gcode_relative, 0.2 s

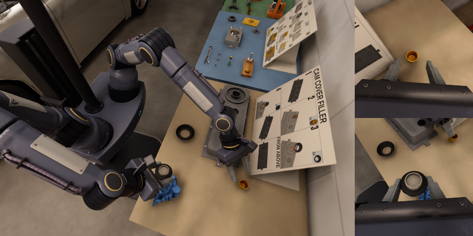R 421 -232 147, 37 55 -75, 83 -55 1, 55. L 675 -128 75, 48 -42 -77, -64 -76 1, 55. Base. Camera 524 -397 739, -17 53 -83, 95 31 0

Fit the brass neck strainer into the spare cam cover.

T1 G91 G1 X0.0 Y0.0 Z0.0 A0.0 B0.0 C0.0 S45.6
T2 G91 G1 X6.8 Y-1.5 Z-6.9 A0.3 B0.0 C0.5 S54.9
